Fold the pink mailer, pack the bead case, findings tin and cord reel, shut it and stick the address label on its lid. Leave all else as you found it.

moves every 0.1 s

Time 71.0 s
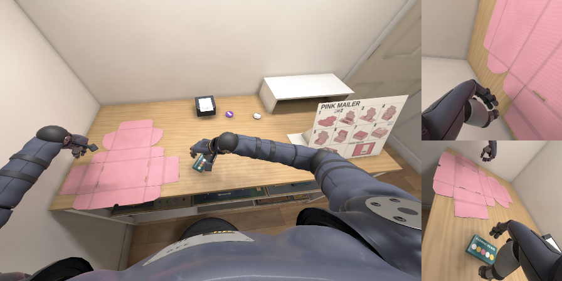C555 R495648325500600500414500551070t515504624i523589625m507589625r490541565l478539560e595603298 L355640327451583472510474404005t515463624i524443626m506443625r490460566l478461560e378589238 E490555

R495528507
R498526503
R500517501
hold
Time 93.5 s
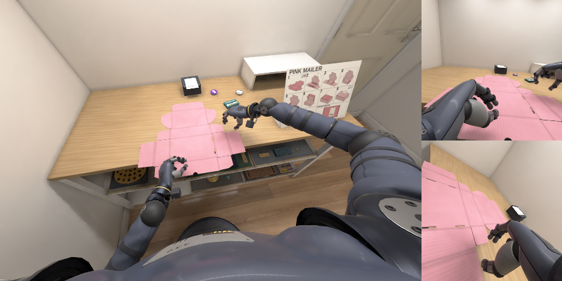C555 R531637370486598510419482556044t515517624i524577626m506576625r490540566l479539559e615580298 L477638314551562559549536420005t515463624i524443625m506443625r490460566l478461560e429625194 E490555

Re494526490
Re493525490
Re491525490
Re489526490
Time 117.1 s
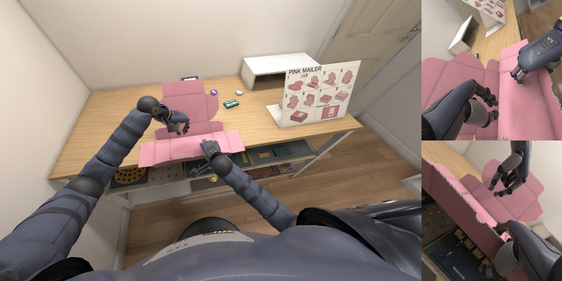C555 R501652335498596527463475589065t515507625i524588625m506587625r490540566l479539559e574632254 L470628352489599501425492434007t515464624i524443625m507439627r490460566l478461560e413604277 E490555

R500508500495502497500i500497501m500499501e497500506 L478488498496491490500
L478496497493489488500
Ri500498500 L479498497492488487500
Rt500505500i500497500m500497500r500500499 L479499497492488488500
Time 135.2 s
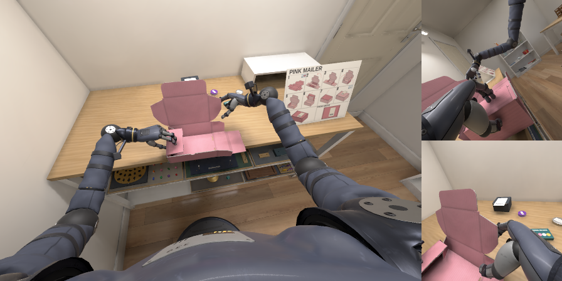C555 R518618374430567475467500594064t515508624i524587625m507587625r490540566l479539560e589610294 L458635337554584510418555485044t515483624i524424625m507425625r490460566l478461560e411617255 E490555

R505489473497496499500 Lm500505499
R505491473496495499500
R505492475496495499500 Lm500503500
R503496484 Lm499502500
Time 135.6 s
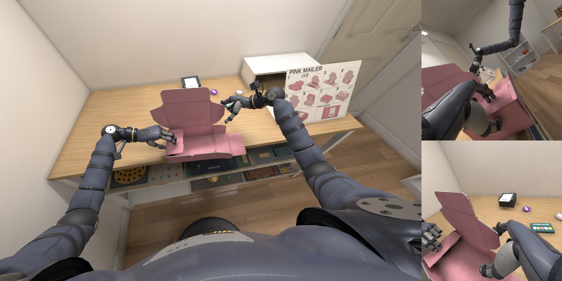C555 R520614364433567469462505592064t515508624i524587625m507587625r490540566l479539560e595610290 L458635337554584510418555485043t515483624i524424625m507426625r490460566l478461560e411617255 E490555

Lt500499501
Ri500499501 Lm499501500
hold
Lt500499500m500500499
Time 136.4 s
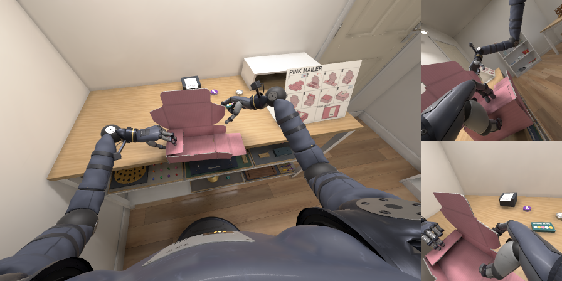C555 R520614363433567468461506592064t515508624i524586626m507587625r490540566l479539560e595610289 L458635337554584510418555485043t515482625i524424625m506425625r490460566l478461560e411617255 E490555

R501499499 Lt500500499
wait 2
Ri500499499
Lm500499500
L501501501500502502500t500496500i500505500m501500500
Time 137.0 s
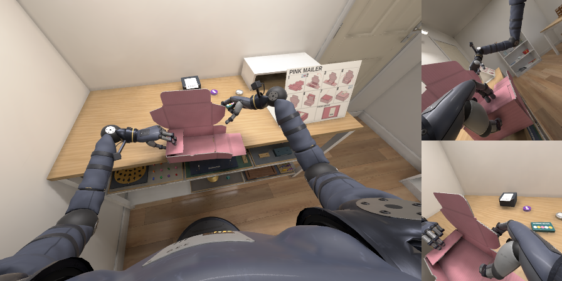C555 R520614363433567468461506592064t515508624i524586625m507587625r490540566l479539560e596610289 L458635337554584510418555485043t515482624i524424625m506424625r490460566l478461560e411617255 E490555

L501502502499504506500m501500500
Ri500501500 L502502503499505509500m500500501
L502502503499506510500t500495500m499503500r500500499l500500499
L502502502499505512500t500495499i499503499r500500498l501500498
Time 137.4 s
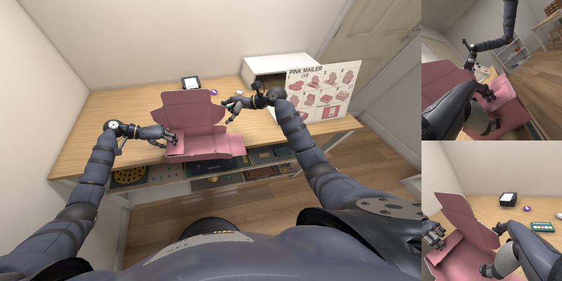C555 R520614363433567468461506592064t515508624i524586625m507587625r490540566l479539560e596610289 L458636338545589505411545490039t515479624i524427625m506424626r490460566l478461560e410614260 E490555

L502504501498503515500t500494499i499504499m500505499
L502505500498502518500i499505499r500500498l501500498
L501505500499502519500
L501506500499503519500t499497500
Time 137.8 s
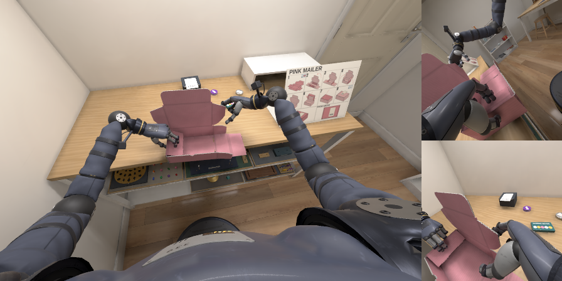C555 R520614363433567468461506592064t515508624i524586625m507587625r490540566l479539560e596610289 L458637338525597502403525493033t516476623i523429625m506427625r490460564l479461558e409610264 E490555

L501507500499503518500i500503500r500499499
R499500500 L502507499499503518500
L502509499499504519500t500499500i500501500
L502510499500504519500
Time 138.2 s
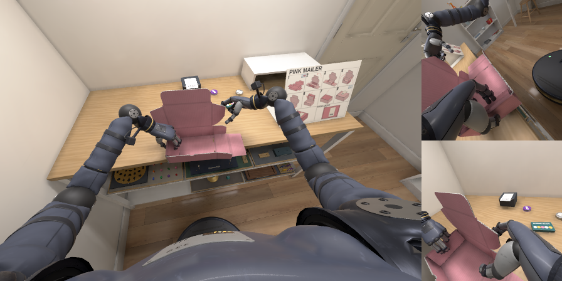C555 R520614362433567468461506592064t515508624i524587625m507587625r490540566l479539560e596610289 L458640338494600500400494498030t515474624i523430625m506429625r490459563l479461557e409607269 E490555

L502511499500504519500t500496500i500503500m500503500
L501512500500504515500
L499512501500504508500t501495499i500504500
L498510501500503503500t501493498i500505499m500503499l500499499
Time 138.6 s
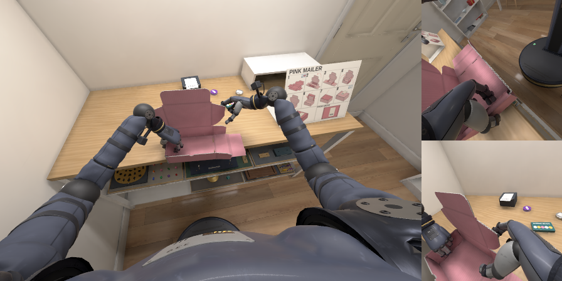C555 R520614362433567468461506592064t515508624i524587625m507587625r490540566l479539560e595610289 L457644338474597501404474503027t515473624i523432625m506431625r490459563l479461557e412605273 E490555

L497505501501501501500t500492498i500505499m500503499r500500499
Lt500491498i500506499m500504499
Lt500490498r500500499l500500499
Lt500489497i499507499r500500499
Lt500487497m500504499
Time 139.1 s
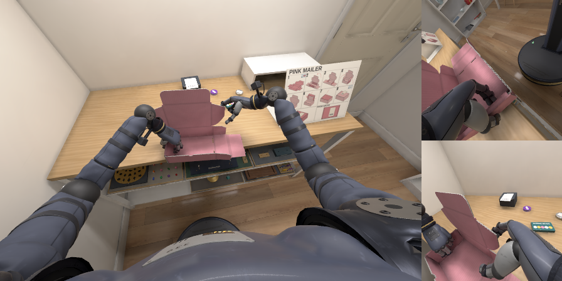C555 R520614363433567468461505592064t515508624i524587625m507587625r490540566l479539560e595610289 L457646338473596502404473504025t516473624i524432625m507433624r490459562l479460556e412605273 E490555

L498502500499500499500t500486497i499507499r500500499
L497502500499500496500t500485496i499508498m499505498
L498502500500500494500
L498501500500500493500t501483495i499510498m499507498r500499499l500499499
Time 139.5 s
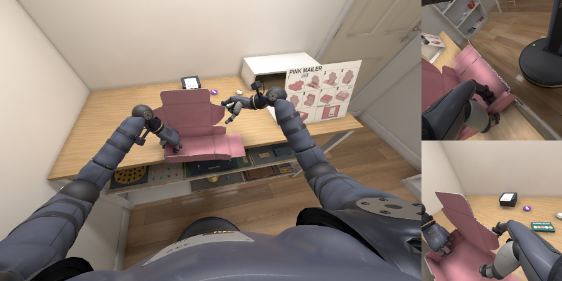C555 R520614362433567468461506592064t515508624i524587625m507587625r490540566l479539560e596610289 L456646338476597501403476504023t515471624i524433625m506434624r490459561l478460556e411606272 E490555

L498501500500500494500
Lt501482494i499512497m500507498
Lt501481494i498513496m500508497r500500499l501500499
Lt501480493i498513496m500508497
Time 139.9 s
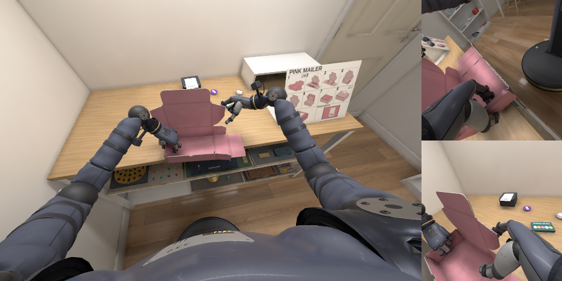C555 R520614362433567468461506592064t515508624i524587625m507587625r490540566l479539560e596610289 L456646338482598501402482504018t515469623i524435625m506436624r490458560l478459555e410606271 E490555

hold
L501501501t502478492i499512496m500507497r500500499l500500499
Lt502477492i499512497
Lt502476491i498513496m500507497r500500499
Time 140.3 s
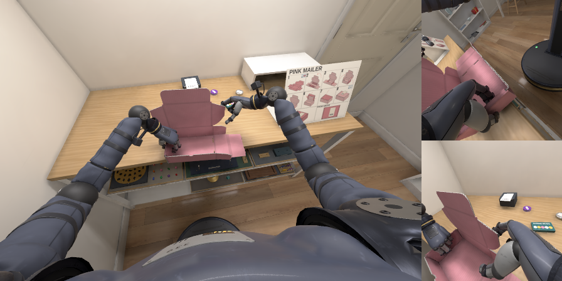C555 R520614363433567468461506592064t515508624i524587625m507587625r490540566l479539560e596610289 L456646338482598501402482505015t515468623i524438624m506439623r490458559l478459554e411606271 E490555

Lt502474490i498513496m500507498
Ri500499501 Lt502473489r500500499
Lt502473489i499512496l500500499
Lt502472488i498512496m500505498r500500498
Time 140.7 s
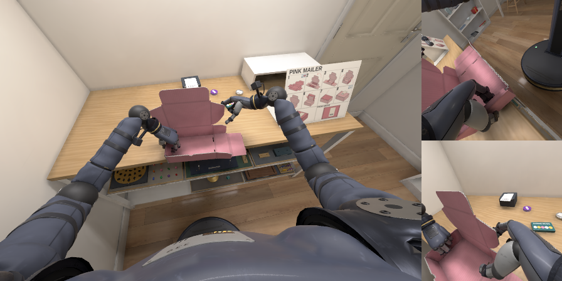C555 R520614363433567468461506592064t515508624i524587626m507587625r490540566l479539560e596610289 L456646338481598501402481505009t515465623i523441624m506442622r490457559l478459553e411606272 E490555

Lt503471488i498514495m500507498l500499499
Lt503473488i498515495m499508498
L501501500500500497500t503471487i498515494m499508497
L500500500500500495500t503470485m499509496
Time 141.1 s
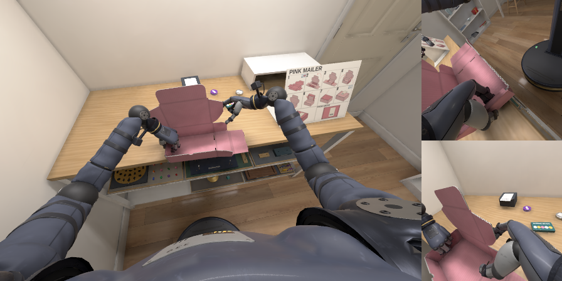C555 R520614362433567468461506592064t515508624i524586626m507587625r490540566l479539560e596610289 L456646338483598501402483505005t515464623i524443624m506444623r490457558l478459552e410606271 E490555

L499499500499500493500t503468484i497515493
L499499500499500492500t504467483i497516493r500500498l500500499
L499499500500499494500
Lt504466482m500509495
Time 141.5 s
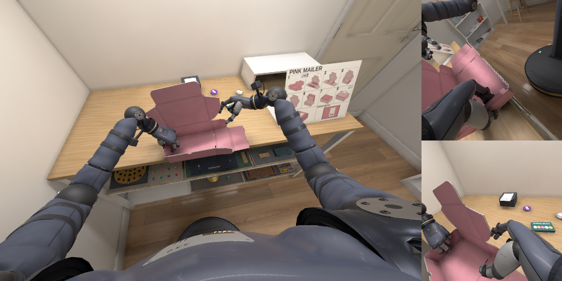C555 R520614362433567468461506592064t515508624i524586626m507587625r490540566l479539560e596610289 L456646338491600500400491505005t515463623i523443624m505444623r490456557l478458552e410607270 E490555

L500499500500500498500
hold
hold
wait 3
L501499499
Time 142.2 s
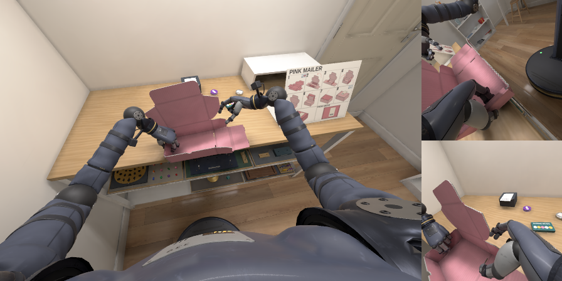C555 R520614362433567468461506592064t515508624i524586626m507587625r490540566l479539560e596610289 L456645338493600500400493505005t516463623i523442624m506444623r490456557l478459551e410607270 E490555

hold
L500499499t503467482i497517492
hold
hold
R499500506
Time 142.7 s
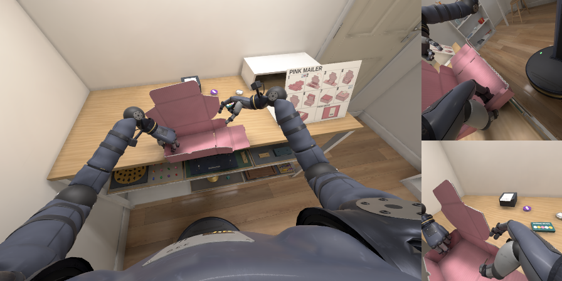C555 R520614362433567468461506592064t515508624i524586626m507587625r490540566l479539560e596610289 L456645338493600500400493505005t516463623i523442624m506444623r490456557l478459551e410607270 E490555

R499500512 L500500500500500500500
R499500510 L501500500500500503500
L501501500501500506500
L502501500501500508500
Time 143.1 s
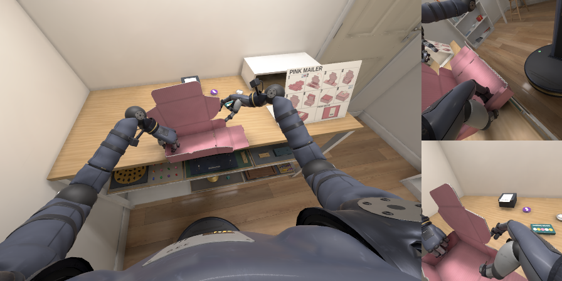C555 R520614366433567467461506592064t515508624i524586626m507587625r490540566l479539560e594609291 L456645338490599500401490505005t516463623i523442624m506444623r490456557l478459551e410606270 E490555

L502501499500500508500
L502501499500500507500
L501502500501500507500
hold
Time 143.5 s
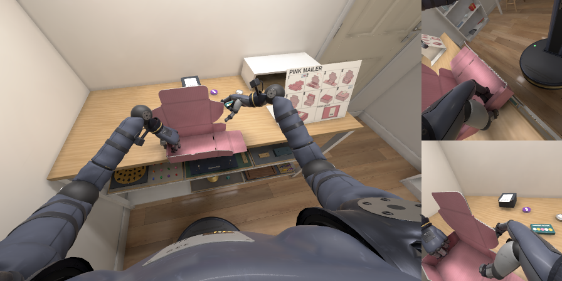C555 R520614366433567468461506592064t515508624i524586626m507587625r490540566l479539560e594609292 L457646338477597501403477505005t516463623i523442624m506444623r490456557l478459551e411605272 E490555

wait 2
Lt500482493i499510496m500504498
L499502500500500500500t499500500i500501500m500501500
Lt500502500i500499500m500498500
Li500498500
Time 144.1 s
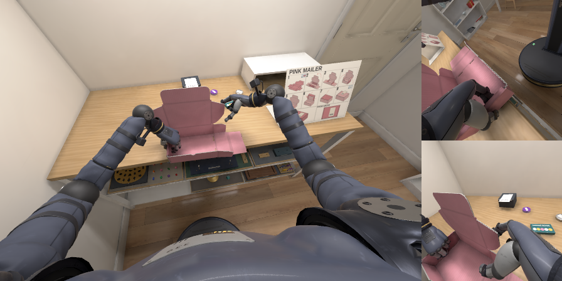C555 R520614366433567468461506592064t515508624i524586626m507587625r490540566l479539560e594609292 L457646338475597501403475505007t516464623i523441625m506444623r490456557l478459551e411605273 E490555

Lm500498500
Li500499500
L500497500500498497500r500499501
L501491499500494492500
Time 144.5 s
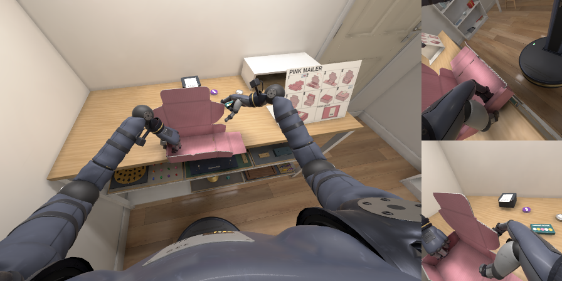C555 R520614366433567468461506592064t515508624i524586626m507587625r490540566l479539560e594609292 L456646338477597501403477504011t516466623i523439625m506442623r490456556l478459551e411606272 E490555

L501488499500492487500i500501500
L500490500500493485500i500502500
L498494500501495484500
L497497500501497484500t499503502i500498501m500496503r500504508l501502508
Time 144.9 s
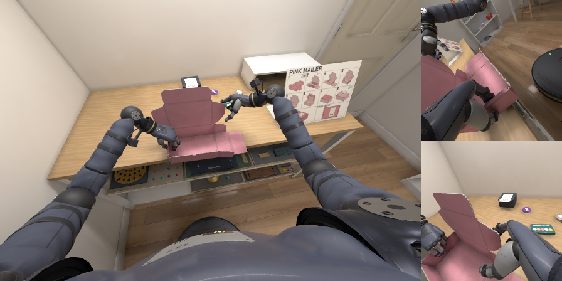C555 R520614366433567468461506592064t515508624i524586626m507587625r490540566l479539560e594609292 L457642338498600500400498494010t516466623i523441625m506442623r490455557l478459551e409608267 E490555

L497499500501498488500
L499499500500499494500r500503507l501502507
Lm500499500r500501503
hold
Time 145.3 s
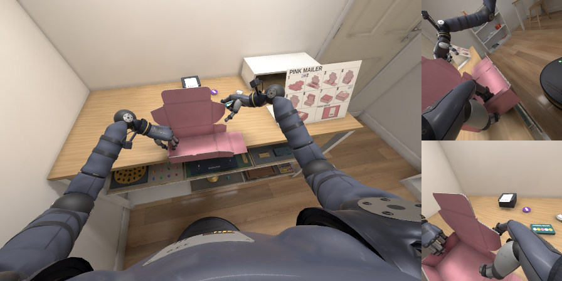C555 R520614366433567468461506592064t515508624i524586626m507587625r490540566l479539560e594609292 L457641337509600501401509492016t515469625i523438626m506438626r490459565l479461559e408609265 E490555

L500500500
L499501500t500493500i501506500m500505500
L498502499
L498503499t500493500i500506500m500505500
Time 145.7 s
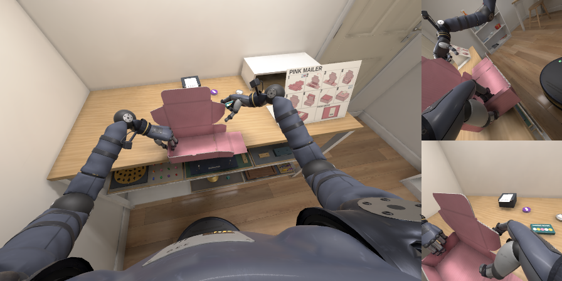C555 R520614366433567468461506592064t515508624i524586626m507587625r490540566l479539560e594609292 L457641337509600501401509492008t515464625i524442626m506442626r490460566l479461559e408609265 E490555

Lt500498499i499502499m500506499
Lt501491497i499506498m500504498
Lt502476490i497513495m499510495r500500498l500499498
L499509500t505463482i496519492m499516491r500500497l501500497
L499519499t505460478i495521491m498518490
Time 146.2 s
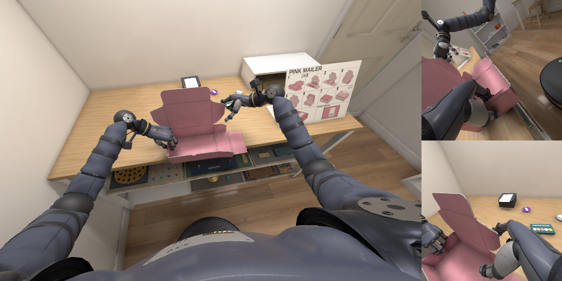C555 R520614366433567468461506592064t515508624i524586626m507587625r490540566l479539560e594609292 L457642338509600501401509492004t515463624i523444626m507445625r490459564l479461558e408610265 E490555

L498524499m497517490r500500497l501500498
L498524498i495520491m495516491r500500497l500500498
Lt504460478i491518491l500500498
Ri500500499 Lr500499498l500500498
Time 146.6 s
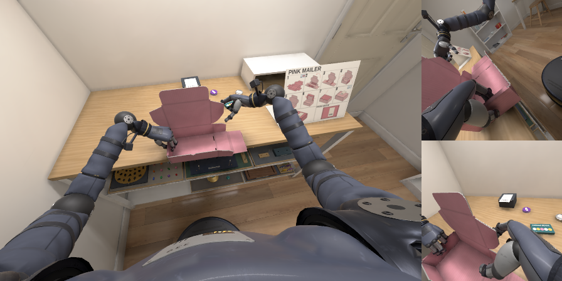C554 R520614366433567468461505592064t515508624i524586626m507587625r490540566l479539560e593609293 L456643339509600503401509492003t517464625i529445625m509446623r490458560l479461555e408610265 E490555

hold
Li490517492r500499498l500499498
hold
Lr499499498l500499498
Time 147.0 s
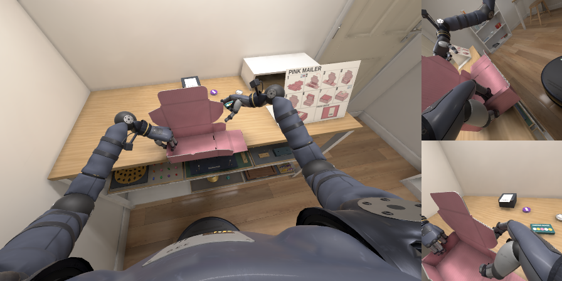C554 R520614366433567468461505592064t515508624i524586625m507587625r490540566l479539560e593609293 L456643339509600503401509492003t516463625i525445625m509446623r490457558l479460553e408610265 E490555

R500501500 Lt503465482i496516493m496512494
R503501493 Lt502471487i497513495m496509496r500500498l500499499
R505501487499501500500 Lt502475490i497511496m497508497l500499499
R506501485i500499501 Lt501477491i497509496m499507497
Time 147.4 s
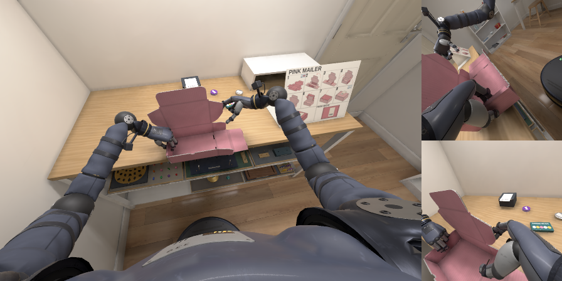C554 R521613363433567468461505592064t515508624i524587625m507587625r490540566l479539560e596610290 L456643339509600503401509492003t516464624i524445625m506446623r490456556l478459551e408610265 E490555

R504502487 Lt501479493i498509497m500506498r500501500
Lt501480493i499508497m500505498
Ri499496500 Lt500481494i499507498m500504499
Lt500482494
